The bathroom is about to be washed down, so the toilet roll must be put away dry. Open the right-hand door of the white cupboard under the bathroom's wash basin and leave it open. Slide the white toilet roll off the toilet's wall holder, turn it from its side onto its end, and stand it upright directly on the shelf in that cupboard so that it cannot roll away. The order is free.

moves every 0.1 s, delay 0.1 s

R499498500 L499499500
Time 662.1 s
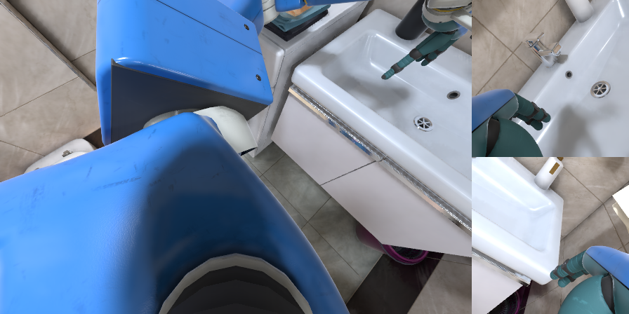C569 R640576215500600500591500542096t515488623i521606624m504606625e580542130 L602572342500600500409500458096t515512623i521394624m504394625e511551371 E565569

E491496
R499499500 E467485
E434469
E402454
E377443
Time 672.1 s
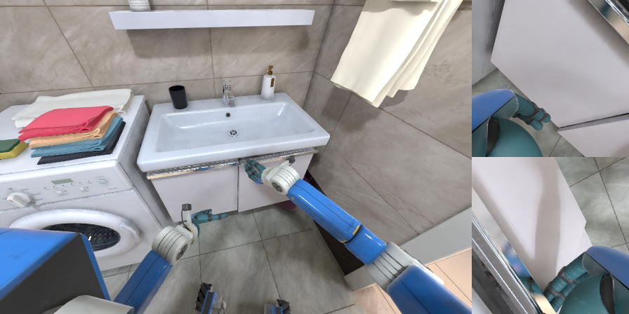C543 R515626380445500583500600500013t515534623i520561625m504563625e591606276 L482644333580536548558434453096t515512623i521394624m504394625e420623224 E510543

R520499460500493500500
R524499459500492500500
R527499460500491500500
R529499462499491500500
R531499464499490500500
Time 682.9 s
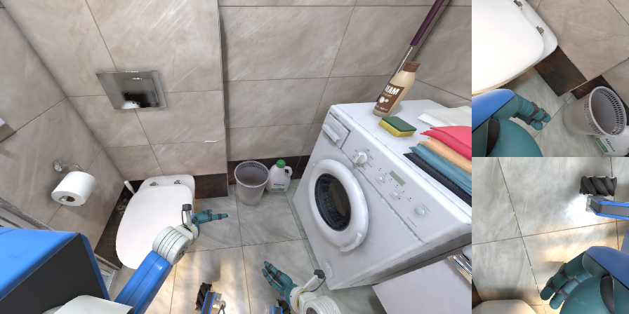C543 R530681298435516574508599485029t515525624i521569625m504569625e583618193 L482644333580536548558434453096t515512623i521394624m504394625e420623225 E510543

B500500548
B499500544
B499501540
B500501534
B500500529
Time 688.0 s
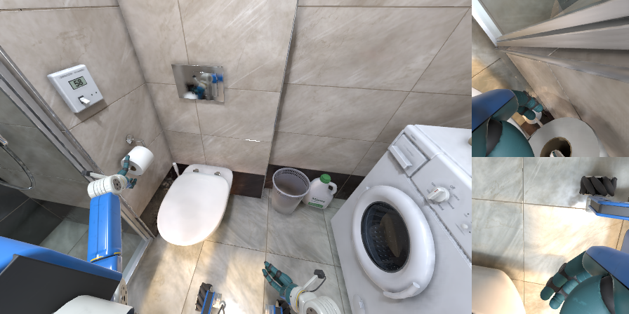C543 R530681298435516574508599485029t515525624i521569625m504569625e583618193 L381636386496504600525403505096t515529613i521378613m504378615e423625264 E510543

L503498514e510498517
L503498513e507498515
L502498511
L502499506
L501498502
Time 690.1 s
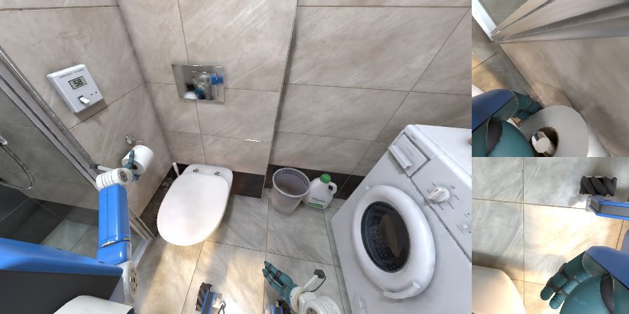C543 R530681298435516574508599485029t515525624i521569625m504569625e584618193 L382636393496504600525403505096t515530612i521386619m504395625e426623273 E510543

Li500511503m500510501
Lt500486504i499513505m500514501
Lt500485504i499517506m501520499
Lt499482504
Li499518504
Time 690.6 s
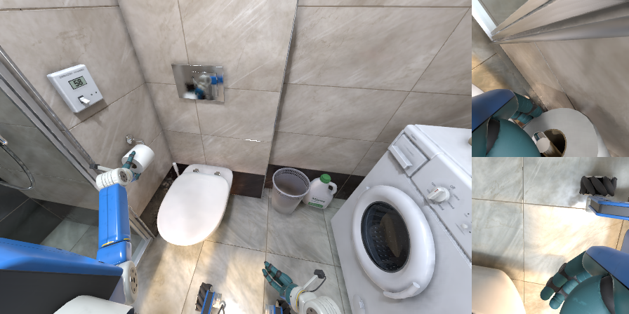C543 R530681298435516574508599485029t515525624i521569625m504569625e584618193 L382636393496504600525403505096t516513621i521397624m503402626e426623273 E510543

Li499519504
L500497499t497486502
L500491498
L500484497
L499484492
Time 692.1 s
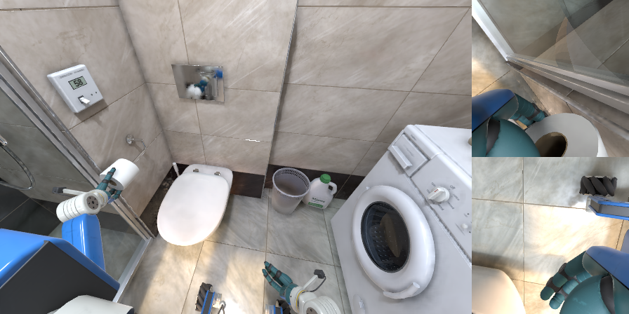C543 R530681298435516574508599485029t515525624i521569625m504569625e584618193 L376631361496504600525403505088t514508623i521403627m504407626e425627246 E510543

L519508482493512521500e492494466
L527511488491515525500e485490466
L529512488491515525500e488490470
L530512487491516524500
L530512486492516523500
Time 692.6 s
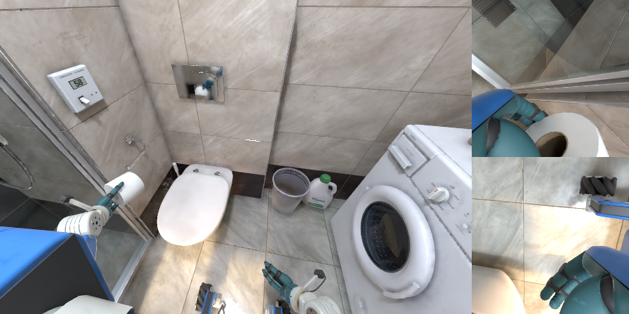C543 R530681298435516574508599485029t515525624i521569625m504569625e584618193 L386636350512518598557418508088t516507623i521402626m504407626e421624229 E510543

L530511485492516523500
L530511485491516522500
L530510485491515521500
L530511485491515521500
L529510485491514520500
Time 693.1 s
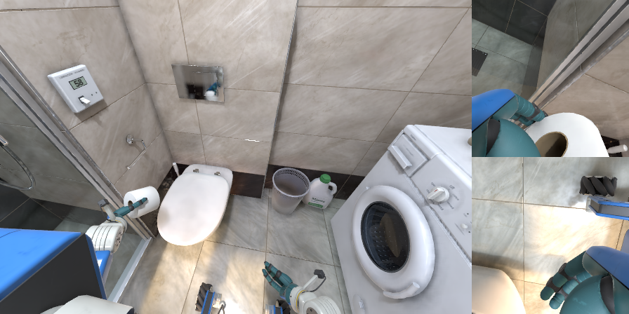C543 R530681298435516574508599485029t515525624i521569625m504569625e584618193 L402644342527542587586450498088t516507623i521402626m504407626e422621218 E510543

L529510485491513519500
L529510485491513518500
L529509486491513517500
L529510485490513517500
L529510485489512516500e500498496
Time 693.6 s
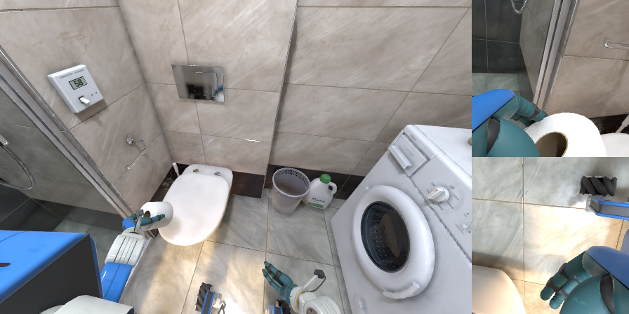C543 R530681298435516574508599485029t515525624i521569625m504569625e583618194 L418651334527565571596481481088t516507623i521402626m504407626e424619212 E510543

L530510485489512515500e499499499
L530510485489511514500e500500501
L530510484488511514500e501501502
L530509484488512513500e502502504
L531509483487512512500e503503505
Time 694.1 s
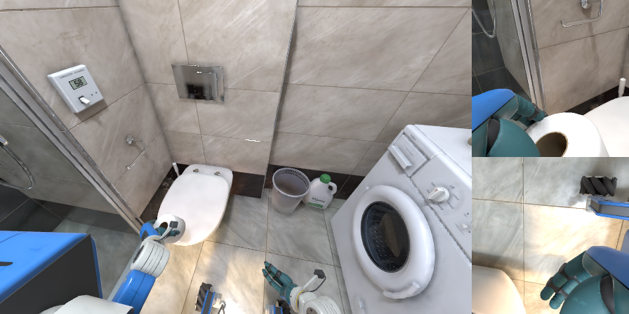C543 R530681298435516574508599485029t515525624i521569625m504569625e583618194 L433658325518584550593502463088t516507623i521402626m504407626e424619211 E510543

L532508482486512512500e504504507
L532507481486512512500e505505507
L529506482487511511500e506505507
L518502488492507506500
L507500495497503502500
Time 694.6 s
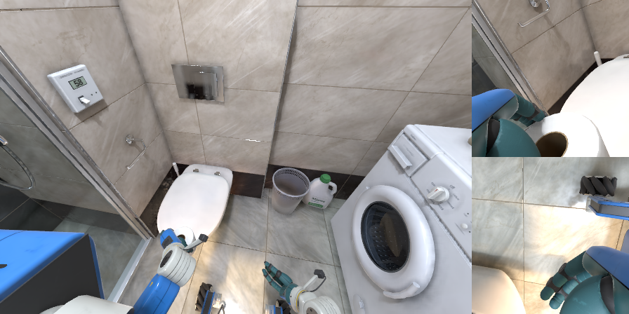C543 R530681298435516574508599485029t515525624i521569625m504569625e583618193 L449663315506596526581510442088t516507623i521402626m504407626e427621213 E510543

hold
hold
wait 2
L499499500t498489501
hold
L499500500
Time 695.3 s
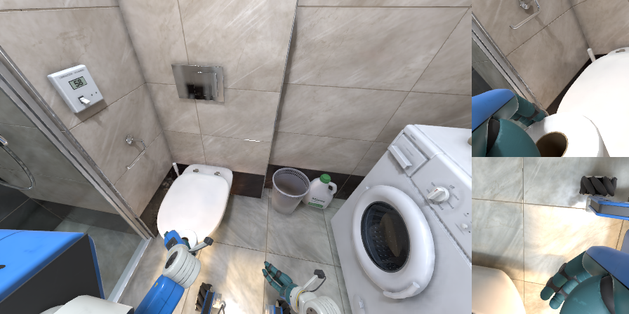C543 R530681298435516574508599485029t515525624i521569625m504569625e583618193 L450663314505597523579510440088t516507623i521402626m504407626e427621214 E510543

hold
hold
L500498500
hold
B500500496
B500499491
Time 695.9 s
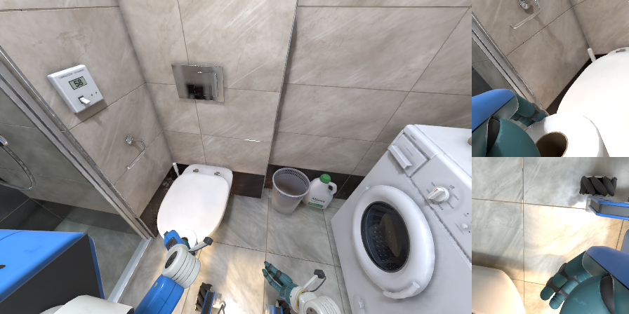C543 R530681298435516574508599485029t515525624i521569625m504569625e583618194 L450663314505597523579510440088t516507623i521402626m504407626e427621214 E510543

B500499486
B500498480
B500498475
B499497471
B499497467
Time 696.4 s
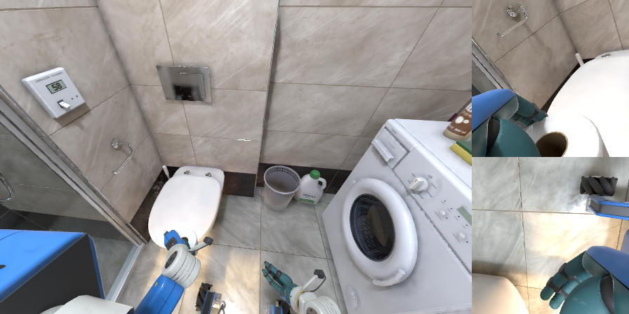C543 R530681298435516574508599485029t515525624i521569625m504569625e583618194 L450663314505597523579510440088t516507623i521402626m504407626e427621213 E510543

B500497462
B500497457
B499496453
B499495449
B499495445
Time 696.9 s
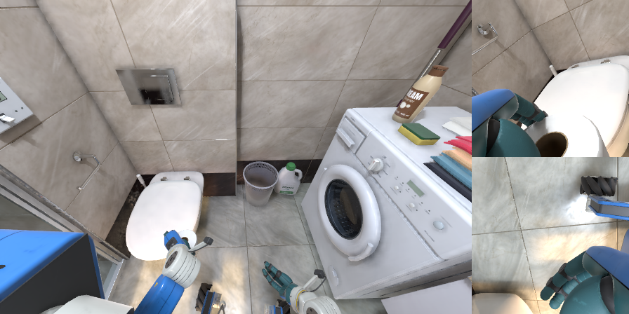C543 R530681298435516574508599485029t515525624i521569625m504569625e584618195 L450663314505597523579510440088t516507623i521402626m504407626e427621212 E510543

B499495442
B499495438
B500494434
B499494432
B499494429
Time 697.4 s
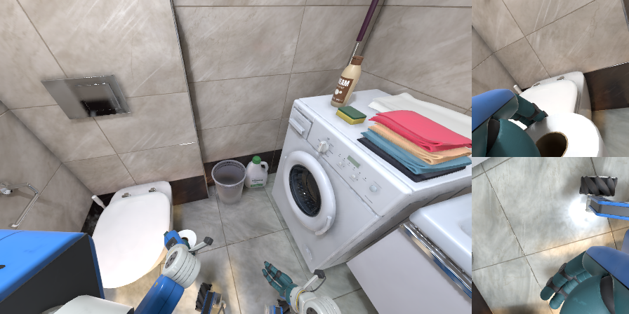C543 R530681298435516574508599485029t515525624i521569625m504569625e584618196 L450663314505597523579510440088t516507623i521402626m504407626e427621212 E510543

B499494426
B499493424
B499493421
B499493419
B498493418
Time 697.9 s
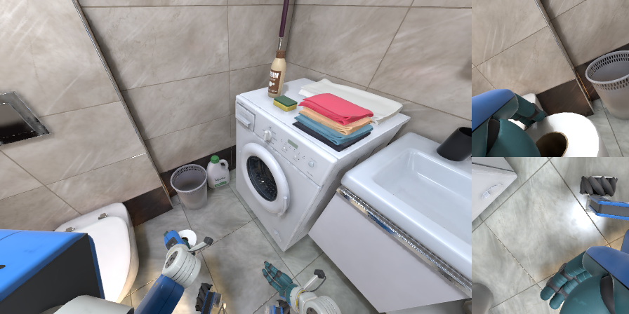C543 R530681298435516574508599485029t515525624i521569625m504569625e584618196 L450663314505597523579510440088t516507623i521402626m504407626e427621212 E510543

B498493416
B499493415
B499493415
B499493415
B499492413
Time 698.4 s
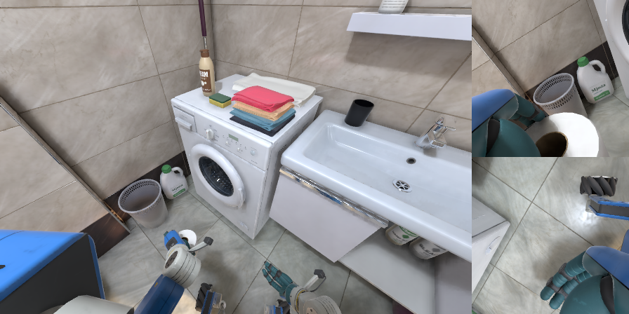C543 R530681298435516574508599485029t515525624i521569625m504569625e584618196 L450663314505597523579510440088t516507623i521402626m504407626e427621211 E510543

B499492414
B498493416
B498493415
B499493416
B499493418
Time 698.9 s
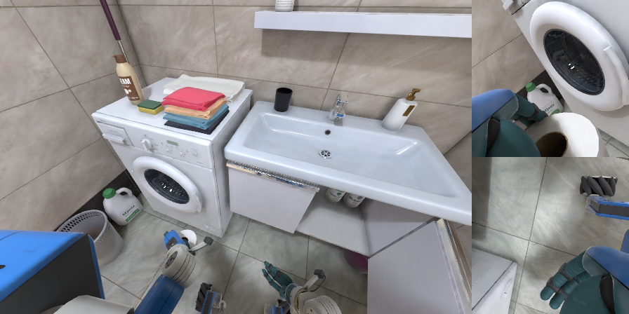C543 R530681298435516574508599485029t515525624i521569625m504569625e584618197 L450663314505597523579510440088t516507623i521402626m504407626e427621212 E510543

Li500511502 B499493419
B499493421
B499493424
B499494426
B499494428
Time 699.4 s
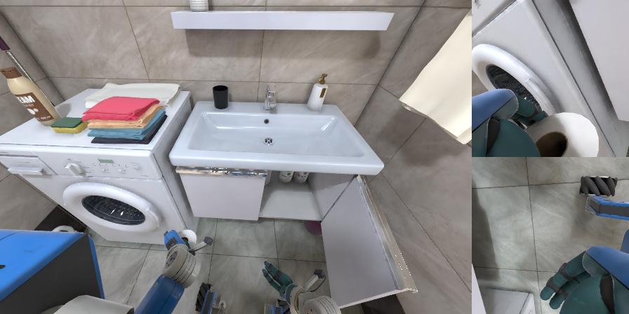C543 R530681298435516574508599485029t515525624i521569625m504569625e584618196 L450663314505597523579510440088t516507623i521402626m504407626e427621212 E510543

B499494431
B499494434
B499495438
B499495441
B499495445
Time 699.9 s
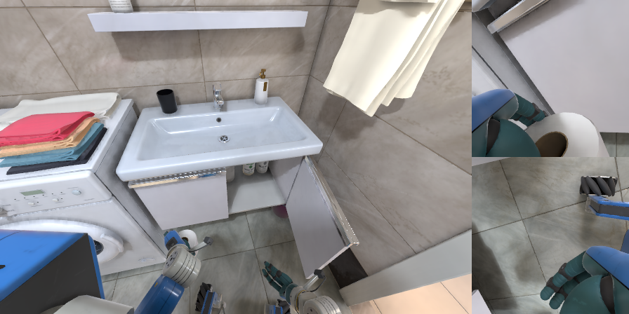C543 R530681298435516574508599485029t515525624i521569625m504569625e584618196 L450663314505597523579510440088t516507623i521402626m504407626e427621212 E510543

B499495449
B499496453
B500496456
B500497461
B500497467
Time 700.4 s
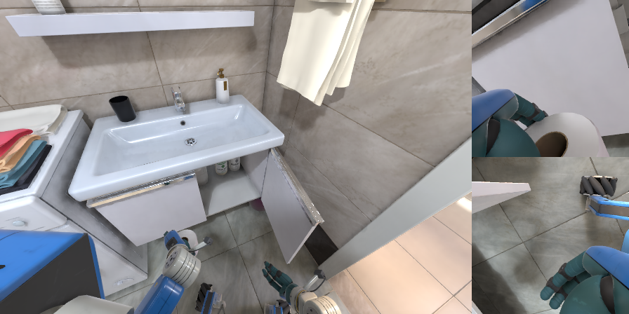C543 R530681298435516574508599485029t515525624i521569625m504569625e584618195 L450663314505597523579510440088t516507623i521402626m504407626e427621213 E510543

B499498471
B499498475
B500498480
B500498485
B500499490
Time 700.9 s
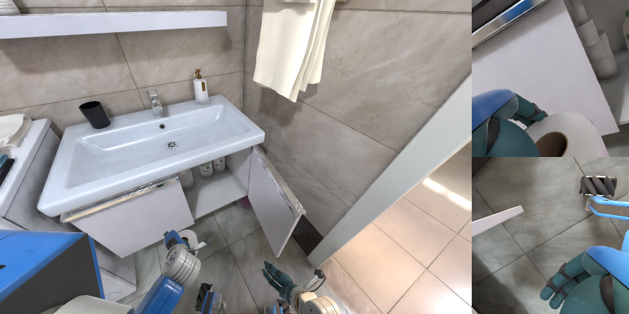C543 R530681298435516574508599485029t515525624i521569625m504569625e583618194 L450663314505597523579510440088t516507623i521402626m504407626e427621214 E510543

hold
hold
hold
R500501500 L500501500
R500506500e500507500 L500505500e500507500
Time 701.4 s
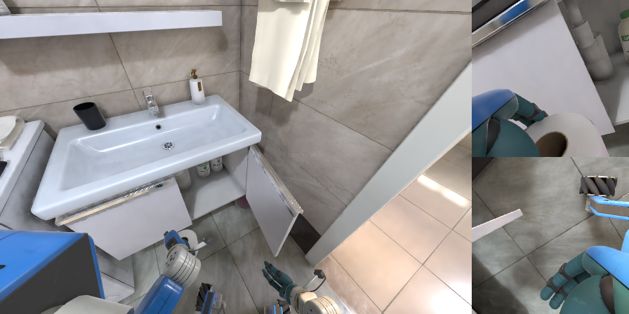C543 R530681298435516574508599485029t515525624i521569625m504569625e583618193 L450663314505597523579510440088t516507623i521402626m504407626e427621214 E510543

R500512500e500514500 L500512500e500514500
R500518500e500520500 L500518500e500520500
R500523500e500521501 L500523500e500521500
R500526499e500522502 L500525500e500521500
R500523499e500521501 L500522500e500520499
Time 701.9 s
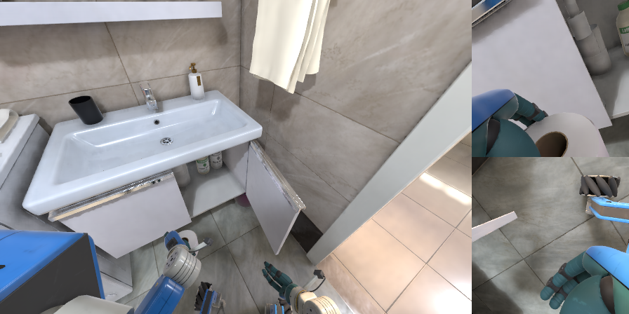C543 R530682298435516574508599485029t515525624i521569625m504569625e583617194 L450665314505597523579510440088t516507623i521402626m504407626e427620214 E510543

R500520500e500521500 L500520499e500521499
R500519500e500521500 L500519499e500521500
R500520500e500521500 L500520500e500521500
R500520500e500521500 L500520500e500521500
R500519500e500521500 L500519500e500521500
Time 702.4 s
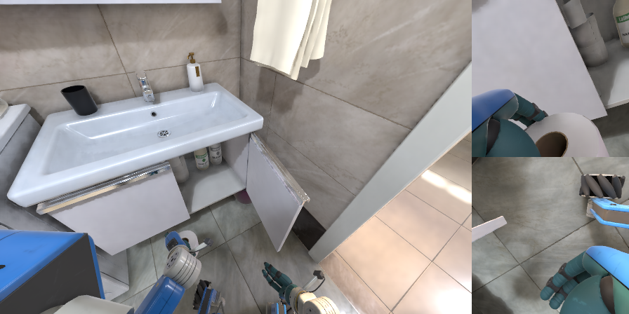C543 R530683298435516574508599485029t515525624i521569625m504569625e583617194 L450665314505597523579510440088t516507623i521402626m504407626e427620214 E510543

R500518500e500521500 L500518499e500521500
R500519500e500521500 L499519500e500521500
R500520500e500521500 L499519500e500521500
R500520500e500521500 L500519500e500521500
R499517500e500521499 L500518499e500521500
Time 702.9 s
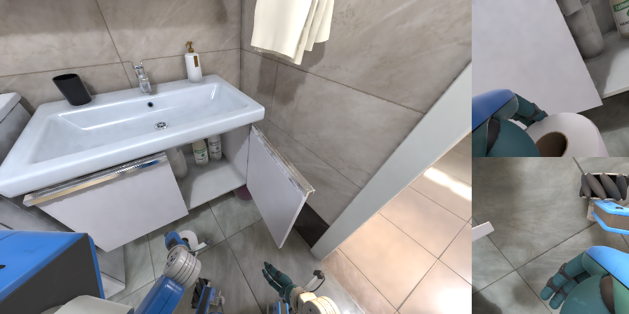C543 R530682298435516574508599485029t515525624i521569625m504569625e583617194 L450665314505597523579510440088t516507623i521402626m504407626e427620214 E510543

R500513500e500520497 L500513500e500521500
R500507499e500512498 L500506500e500513500
R500502499
hold
hold
